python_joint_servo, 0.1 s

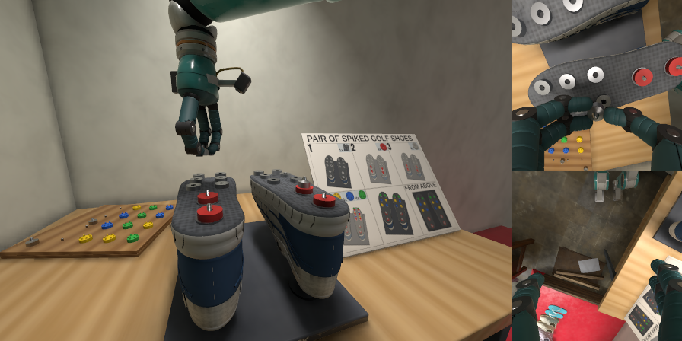R joints 106 60 -48 105 110 -115 -14, 412 -152 347, 0 0 -100, 1 100 0, 126, tips 0 -75 146, 12 74 147, -12 74 147. L joints 117 -16 92 135 76 102 125, 310 340 224, 0 1 -100, -74 -67 0, 10, tips 0 15 129, 12 -13 131, -12 -11 131. Torso joints 456. Base. Head 46 11. Camera 171 66 256, 68 70 -19, 72 -70 0
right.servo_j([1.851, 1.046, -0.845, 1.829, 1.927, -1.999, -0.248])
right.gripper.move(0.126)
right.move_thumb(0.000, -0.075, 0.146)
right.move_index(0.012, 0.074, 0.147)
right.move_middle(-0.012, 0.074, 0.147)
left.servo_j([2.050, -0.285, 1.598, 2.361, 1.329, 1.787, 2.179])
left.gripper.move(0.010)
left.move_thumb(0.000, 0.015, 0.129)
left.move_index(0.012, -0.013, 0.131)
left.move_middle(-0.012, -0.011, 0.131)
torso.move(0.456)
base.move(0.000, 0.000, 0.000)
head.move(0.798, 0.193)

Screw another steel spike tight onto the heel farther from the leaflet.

right.servo_j([1.846, 1.045, -0.846, 1.829, 1.924, -1.996, -0.250])
left.servo_j([2.093, -0.370, 1.661, 2.367, 1.347, 1.768, 2.584])
left.gripper.move(0.000)
left.move_thumb(0.000, 0.012, 0.128)
left.move_index(0.012, -0.009, 0.129)
left.move_middle(-0.012, -0.009, 0.129)
